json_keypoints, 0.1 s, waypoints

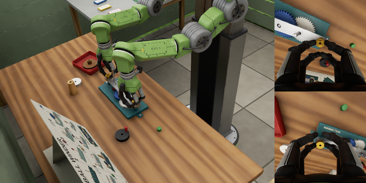R 466 -113 923, 0 0 -100, -34 94 0, 8, tips 18 -12 145, 18 12 144, -18 18 146, -18 -19 146. L 497 127 923, -1 0 -100, -35 94 0, 18, tips 19 16 147, 18 -18 146, -18 -5 143, -18 6 142. Base. Camera 903 921 1780, -36 -65 -67, -83 56 -10
{"right": {"points": [465.4, -113.7, 1043.1, 470.4, -126.5, 923.0, 460.8, -100.1, 923.1], "thumb": [18.0, -12.5, 145.0], "index": [18.4, 11.6, 144.3], "middle": [-18.4, 18.0, 146.1], "ring": [-18.4, -18.7, 146.2]}, "left": {"points": [497.6, 126.8, 1043.0, 490.2, 145.0, 923.1, 503.6, 109.3, 922.9], "thumb": [18.5, 16.4, 146.8], "index": [18.4, -17.8, 145.9], "middle": [-18.4, -5.3, 142.5], "ring": [-18.4, 6.0, 142.4]}, "base": [0.0, 0.0, 0.000]}

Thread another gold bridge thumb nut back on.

{"right": {"points": [463.7, -107.6, 1043.0, 464.4, -122.3, 923.0, 463.4, -92.7, 923.0], "thumb": [18.0, -11.8, 144.5], "index": [18.4, 11.1, 144.3], "middle": [-18.4, 11.5, 143.7], "ring": [-18.4, -11.0, 144.1]}, "left": {"points": [497.4, 119.9, 1042.9, 496.9, 131.8, 922.8, 497.8, 107.5, 922.9], "thumb": [18.4, -0.8, 139.7], "index": [18.4, 3.2, 137.2], "middle": [-18.4, 5.5, 137.4], "ring": [-18.4, -4.0, 137.4]}, "base": [-0.3, 0.3, -0.001]}
